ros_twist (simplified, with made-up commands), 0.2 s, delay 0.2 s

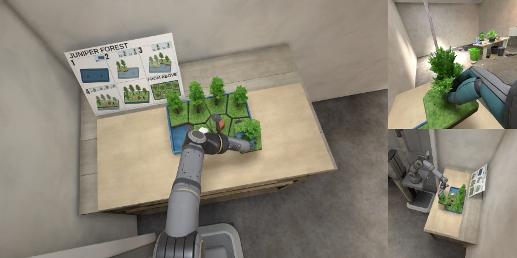R 509 -244 203, 56 -57 -60, -72 -70 0, 3, tips 13 30 105, 17 46 106, 4 45 105. Base. Camera 260 -72 961, 37 1 -93, -15 -99 -7

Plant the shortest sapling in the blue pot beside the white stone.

twist: {linear: {x: 0.075, y: 0.219, z: -0.018}, angular: {x: -0.01, y: -0.01, z: -0.09}}
gripper: {position: 0.000}
thumb: {thumb_x: 0.000, thumb_y: 0.000, thumb_z: 0.000}
index: {index_x: 0.000, index_y: 0.000, index_z: 0.000}
middle: {middle_x: 0.000, middle_y: 0.000, middle_z: 0.000}
cmd_vel: {linear: {x: 0.000, y: 0.000}, angular: {z: 0.00}}
